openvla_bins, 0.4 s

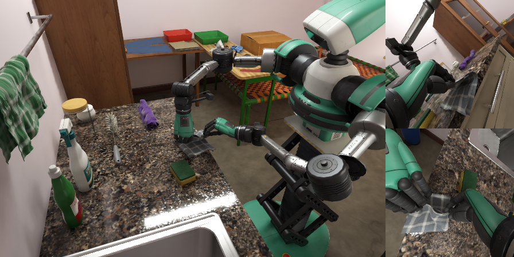R -20 40 1024, -4 47 88, 9 88 -46, 0, tips 13 58 118, 22 51 125, 5 39 121, -13 47 121, -28 49 109. L 66 22 1060, -68 44 59, 57 82 6, 0, tips 15 -44 125, 22 -54 127, 2 -49 126, -13 -47 121, -27 -49 109. Base. Camera 826, -1 -82 -57

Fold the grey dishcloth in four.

134 145 126 144 130 131 0 128 128 128 128 128 128 128 128 128 128 128 128 128 128 128 133 145 128 150 131 137 1 128 128 128 128 128 128 128 128 128 128 128 128 128 128 128 128 128 128
